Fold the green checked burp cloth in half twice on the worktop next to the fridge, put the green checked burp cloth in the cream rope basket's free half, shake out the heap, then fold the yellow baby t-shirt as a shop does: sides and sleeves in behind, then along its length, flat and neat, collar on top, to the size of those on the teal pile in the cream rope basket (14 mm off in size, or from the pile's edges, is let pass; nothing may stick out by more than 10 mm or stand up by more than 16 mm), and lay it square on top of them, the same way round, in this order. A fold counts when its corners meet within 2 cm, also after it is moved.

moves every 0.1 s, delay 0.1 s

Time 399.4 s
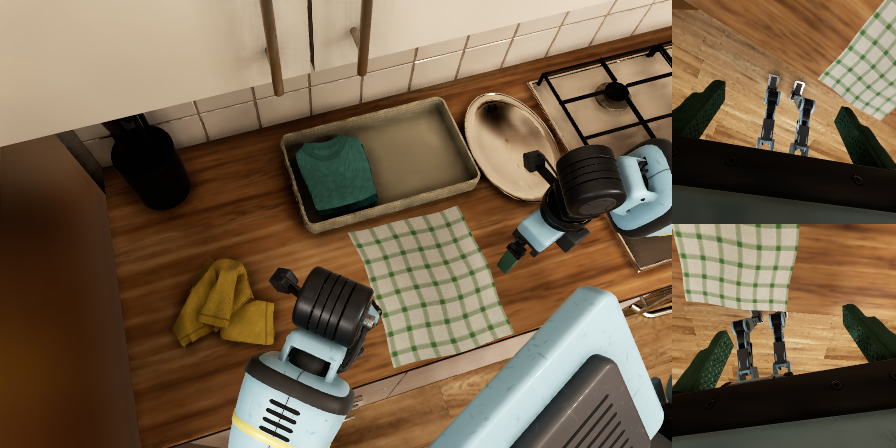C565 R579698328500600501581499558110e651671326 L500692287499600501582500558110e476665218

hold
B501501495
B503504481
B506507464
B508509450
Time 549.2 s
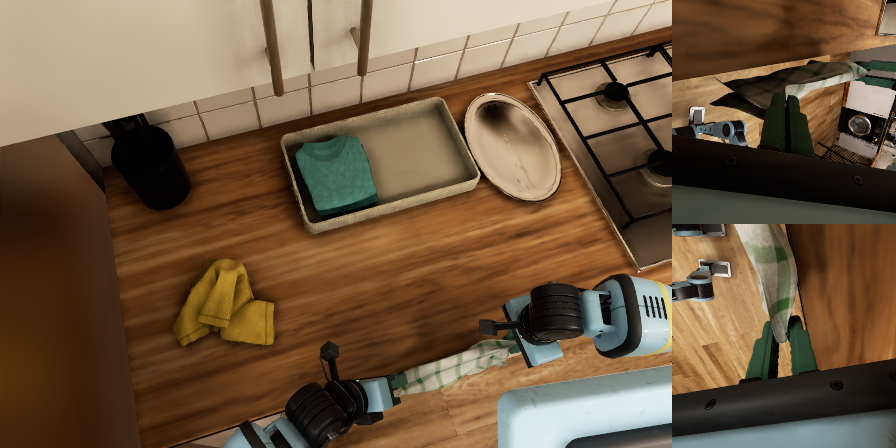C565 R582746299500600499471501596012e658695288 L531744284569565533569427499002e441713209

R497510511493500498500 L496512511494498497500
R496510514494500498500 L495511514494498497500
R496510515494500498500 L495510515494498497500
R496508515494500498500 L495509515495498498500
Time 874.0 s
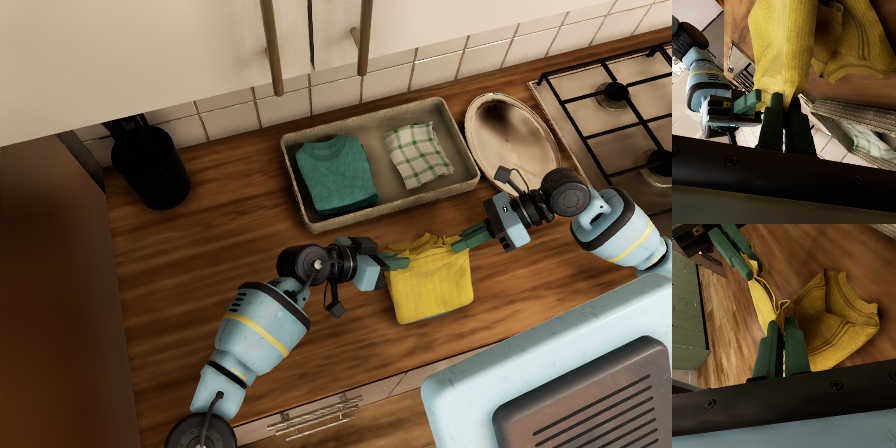C565 R555730343418550473503551586004e661731319 L533730336583550522450551570004e454698254

R497511511487504495500 L497511511487497497500
R497512511487504495500 L497512510486496497500
R497511509487503495500 L497512509486496497500
R498512509488503495500 L497512509487496497500
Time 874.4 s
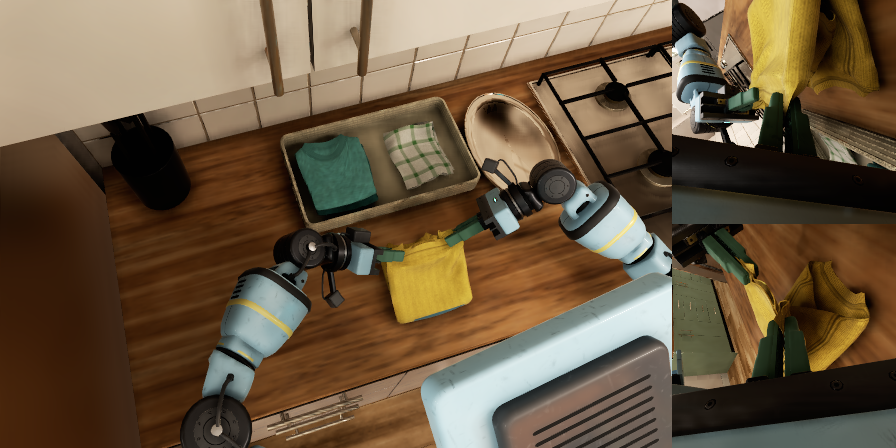C565 R554735347420551467512567574004e656731320 L532735341585550516450567555004e458701259

R498513508488504495500 L498512508488496498500
R498513507489505495500 L498513507488496499500
R498513506490504495500 L498513506488496499500
R499514506490504495500 L498514505488496498500
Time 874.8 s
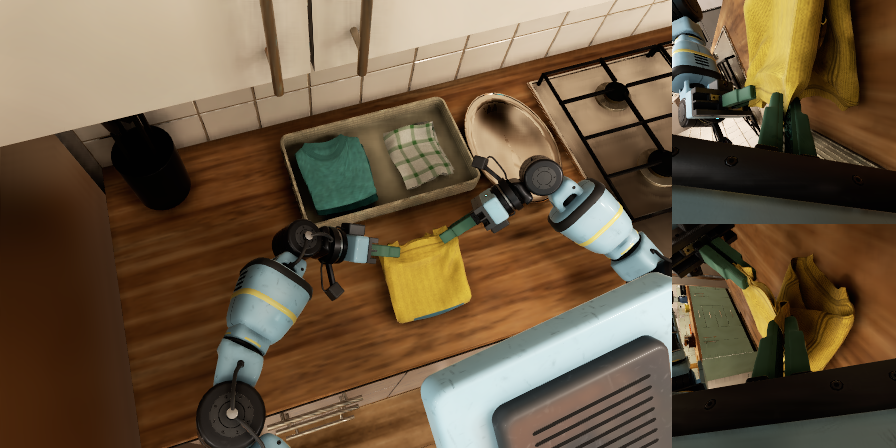C565 R553740351422550462521578560004e651732321 L531740344586550512449577538004e462703264

R499513505490504495500e494498501 L498513505490496498500
R499512504492503496500 L499511504491497499500
R499508503494502497500 L499508502493498500500
R499506501496502498500 L499507501495499500500
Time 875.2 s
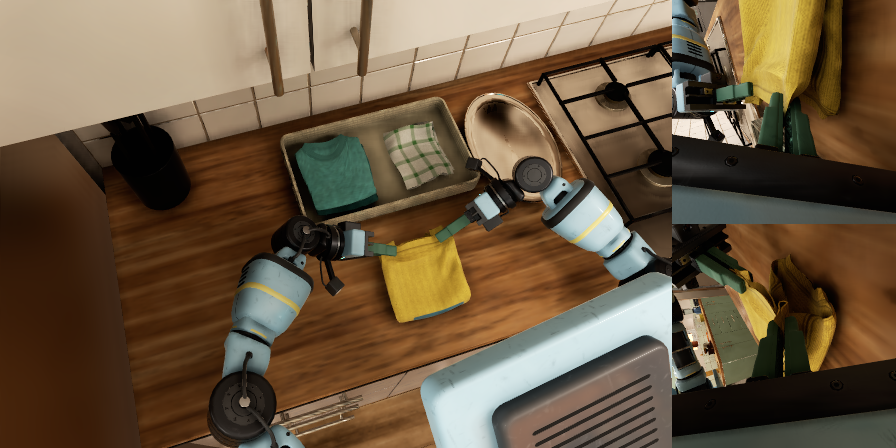C565 R552746353424550459529583547004e648732321 L530746346586550508450583523004e465706267

R500503500498501499500 L500504501
hold
hold
hold
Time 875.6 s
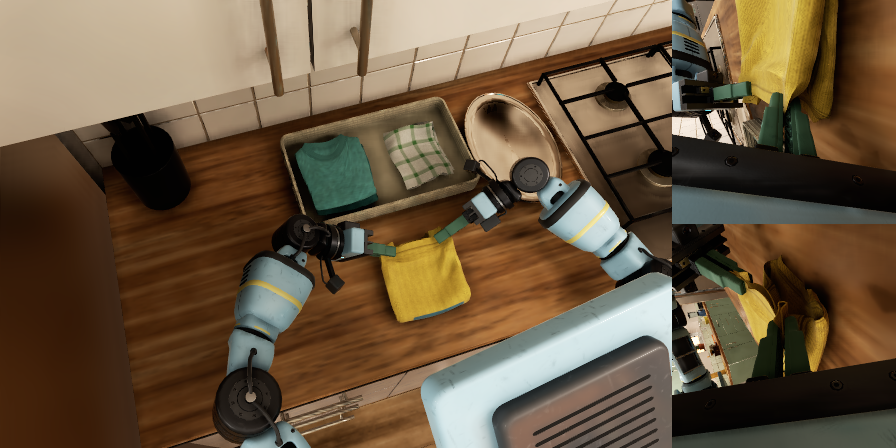C565 R552747353424550458532584543004e647732321 L530748347586550507449584519004e467707268

R499501501499501499500 L499501500498499500500
R499503501497501498500 L499503501497498499500
R499505501496501498500 L500504501496498499500
R500506502496502497500 L500505502495498500500
R500506502495502497500 L500506502494498500500
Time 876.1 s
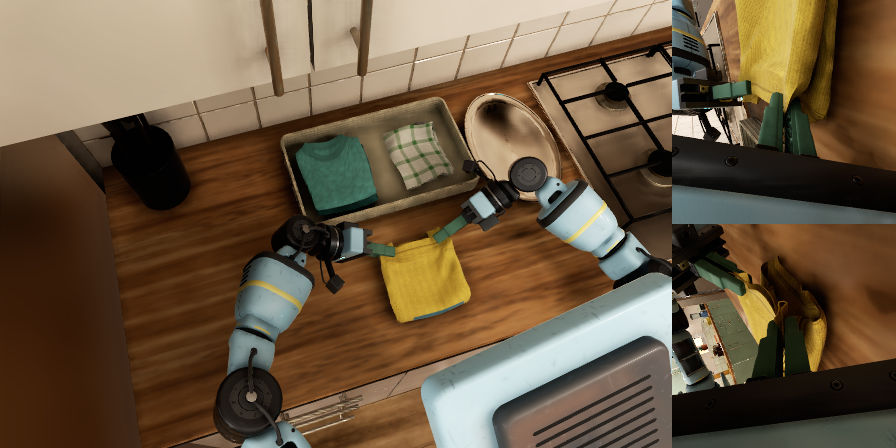C565 R551749354424550458534585540004e646732321 L530749347587550507450585515004e467708269

R499505502495502497500 L501506501494498499500
R498505501496502497500 L501506501495498499500
R499505501497502498500 L500505502496498500500
R500504501497501499500 L500503501497499500500
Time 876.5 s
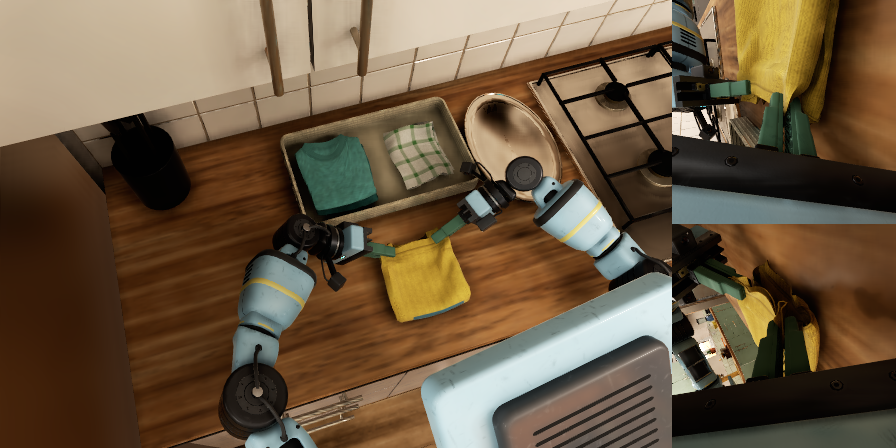C565 R551751354425550456538586534004e644732321 L530751348587550505450586507004e469709270

R500503500498501499500 L500502501498499500500
hold
L500500500499500500500
hold
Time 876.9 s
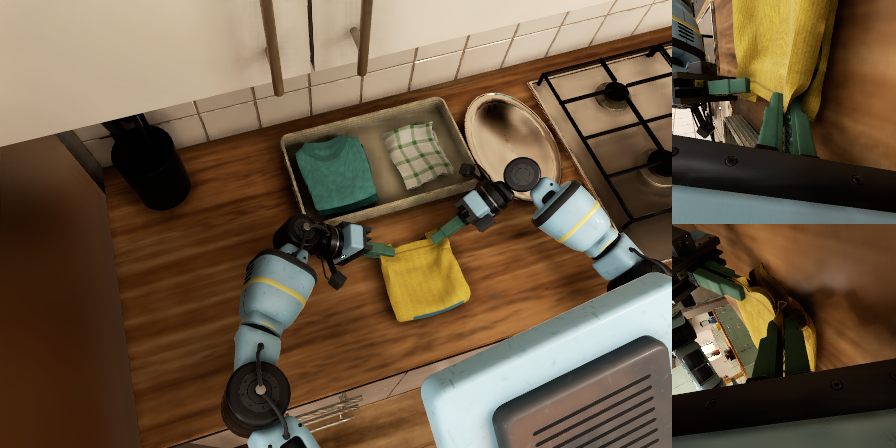C565 R551752355426550456540586530004e643733321 L530752348587550505450587503004e469710271

hold
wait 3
R500501500499500500500 L500501500
L500502500
R500502500 L500503500
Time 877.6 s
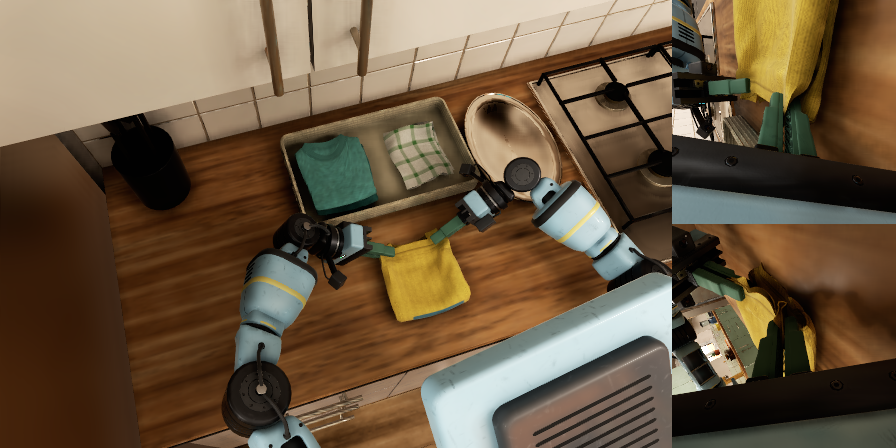C565 R551752355426550456540586530004e643733321 L530752348587550504450587503004e470710271

R500503500 L500503500
R500504500 L500503499
R500503500 L500503499e500498500
R500502500 L500503500
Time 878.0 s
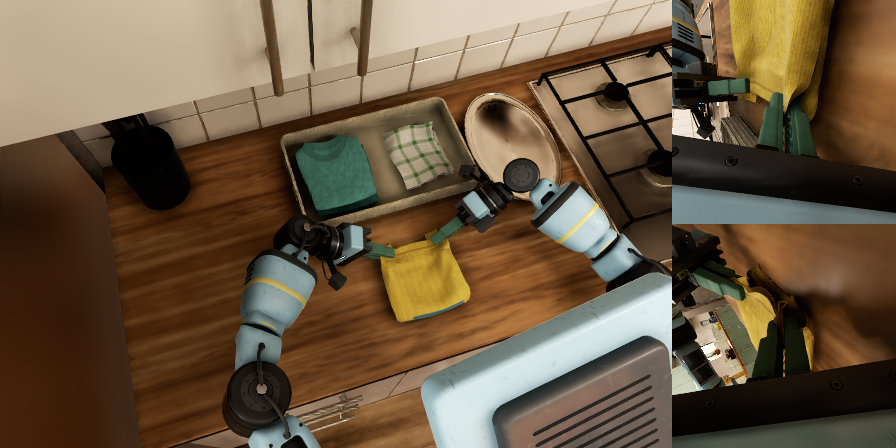C565 R551754355426550456540587530004e643733321 L530754348587550504450587503004e470711271

R500502500 L500502500
R500503500 L500503500
R500503499 L500503500
R500503499 L500503500
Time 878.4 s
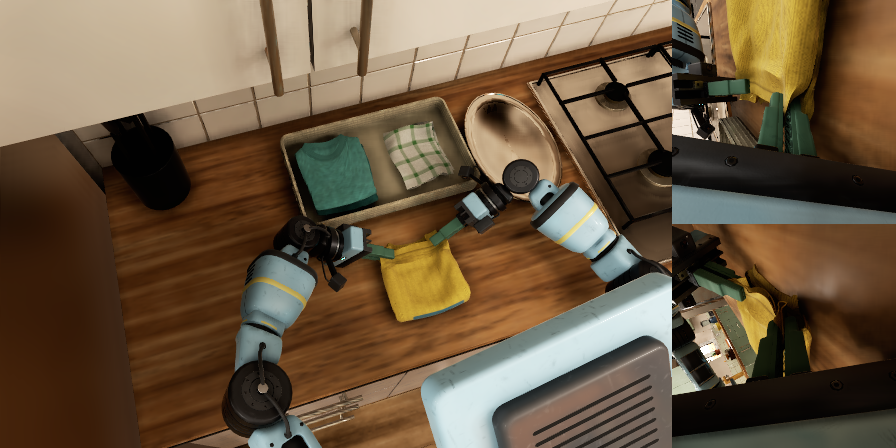C565 R551755355426550456540587530004e643734321 L530755348587550504450587503004e470710271

R501503500 L500503499
R501504500 L500503499
R500504500 L500504500
R500505500 L501504500
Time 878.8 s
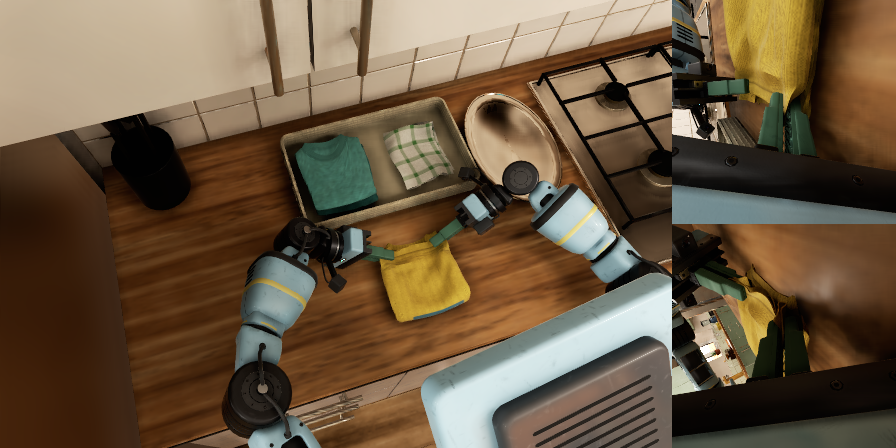C565 R551755354425550456540587530004e643735321 L530756348587550505450587503004e470711271

R500506500 L501505500
R500500501500500500500 L500500501
R500500500500500499500 L500500500
hold
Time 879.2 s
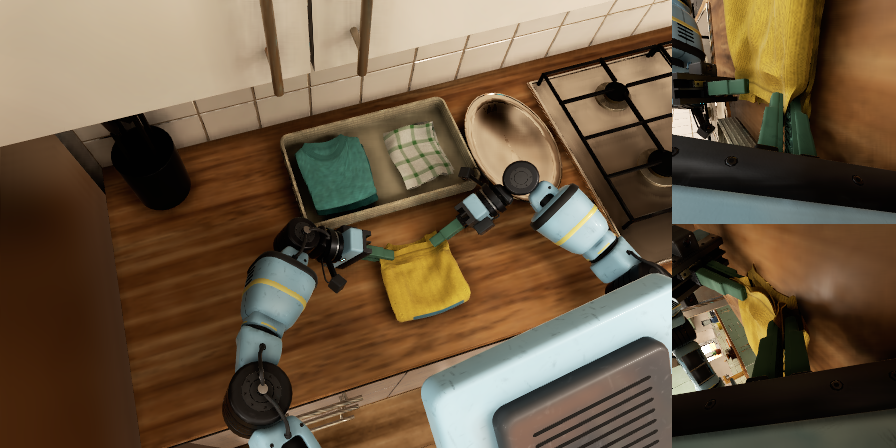C565 R551755354425549456540587530004e643735321 L530756348587550505450587503004e470711271

R500501500 L500501500
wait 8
L501501500
hold
hold
L500502501
R500502501500500499500 L500502502500500501500
R499502503501501499500 L499501503501499502500
